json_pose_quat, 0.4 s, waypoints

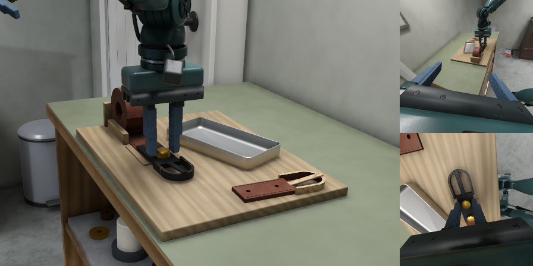R 456 -265 44, 1 -1 -100, -100 -1 -1, 26. L 352 161 217, 49 -80 -33, -85 -36 -38, 110. Base. Camera 197 -920 329, 41 84 -35, 90 -43 4
{"right": {"position": [0.456, -0.265, 0.044], "rotation": [0.002, 0.712, -0.703, 0.005], "gripper": 0.026}, "left": {"position": [0.352, 0.161, 0.217], "rotation": [0.172, 0.615, -0.538, 0.551], "gripper": 0.110}, "base": [0.000, 0.000, 0.000]}

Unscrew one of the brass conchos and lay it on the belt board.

{"right": {"position": [0.457, -0.265, 0.045], "rotation": [-0.001, 0.331, -0.943, 0.005]}}
